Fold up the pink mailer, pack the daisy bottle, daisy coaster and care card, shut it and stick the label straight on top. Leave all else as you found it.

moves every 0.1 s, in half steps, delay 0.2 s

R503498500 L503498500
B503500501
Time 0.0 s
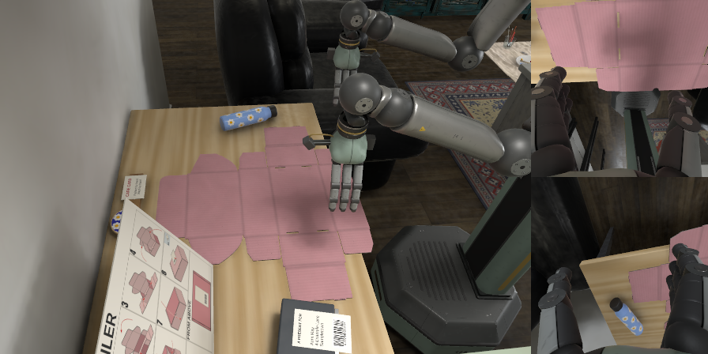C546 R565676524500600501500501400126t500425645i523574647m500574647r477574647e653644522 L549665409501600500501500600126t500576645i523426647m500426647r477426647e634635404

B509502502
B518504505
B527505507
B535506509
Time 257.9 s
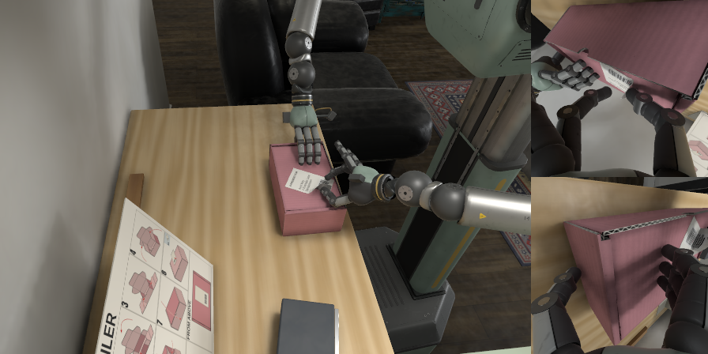C546 R533696464506579439515439422104t500438645i523560647m500560646r477560646e543595567 L547685425436555554468545417016t500517645i523398629m500483646r477397629e656626348

L500502494t500495500m500504500
L500502494t500495500m500504500
L499502496t500495500m500505500
L499502496t500495500m500505500
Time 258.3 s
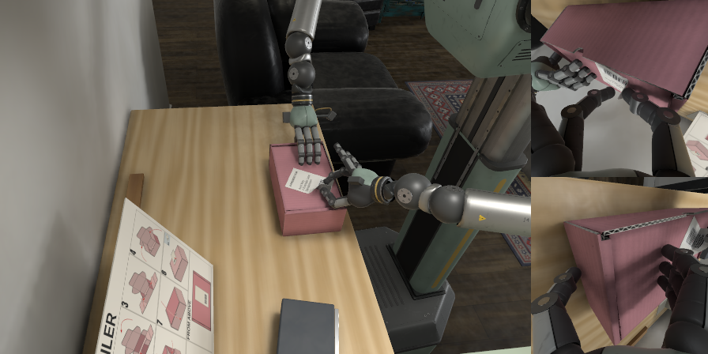C546 R533696464506579439515439422104t500438645i523560647m500560646r477560647e543595567 L547686423436555554468545417008t500512645i523398629m500487646r477397629e656626347

Lm500505500
L500500497t500498499m500504498
L501500499t500494497i500502502m500511495r500503503
Lt500490495i500505504m500516492r500507506
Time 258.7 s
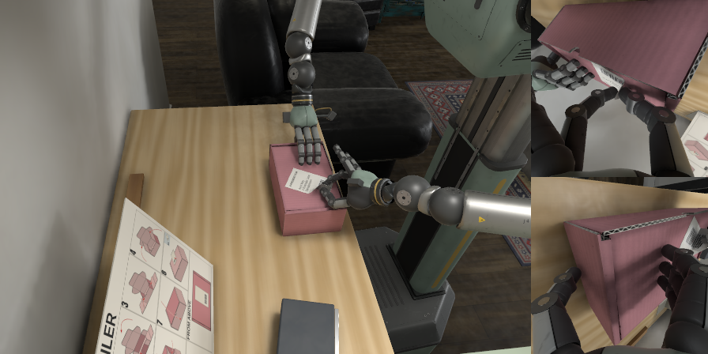C546 R533696464506579439515439422104t500438645i523560647m500560646r477560647e543595567 L546687422436555554468545417000t500508645i523398629m500490647r477397629e656626347

Lt500490495i500506505
Rr500493501 Lt500488495i500506505m500515493r500507505
Li500506505m500515493r500506505
Lt500488494i500507505m500516492r500507505
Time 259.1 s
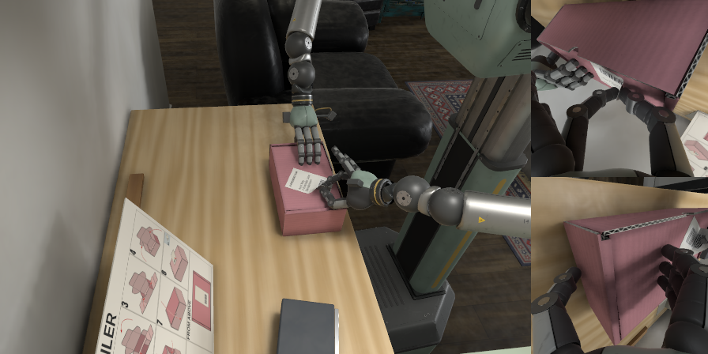C546 R533696464506579439515439422104t500438645i523560647m500560646r477560647e543595567 L546687422436555554468545417000t500507645i523401632m500493646r477402633e656626347

Lt500485492i500507504m500521489r500507504
Rr500494501 Lt500483490i500507504m500524486r500506504
L503496500t500481489i500507504m500527484r500505503
L501492501m500527483r500506503
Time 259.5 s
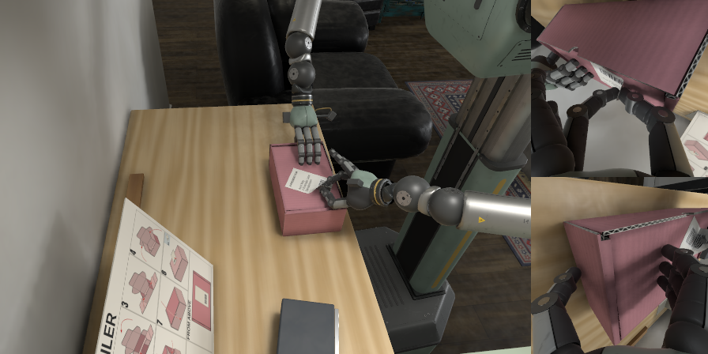C546 R533696464506579439515439422104t500438645i523560647m500560646r477560646e543595567 L546687422436555554468545417000t500506645i523409638m500493646r477410639e656626347

Ri500493502 L503488503t500480489i500505503r500504502
L501484501i500505503r500503502
Rr500494502 L500482503i500505503r500504502
L497482503i500505503r500503501
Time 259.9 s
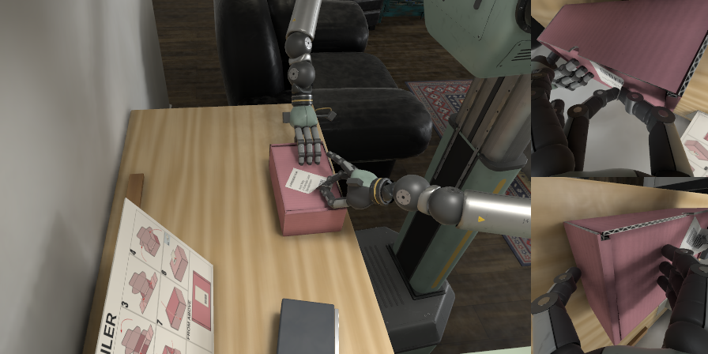C546 R533696464506579439515439422104t500438645i523560647m500560646r477560646e543595567 L546686422436555554468545416000t500506644i523415641m500494646r477417643e656626347

L499486501
Rm500494502r500493502 Li500503501r500501500
Ri500492501 L504488499r500502501
L504488499
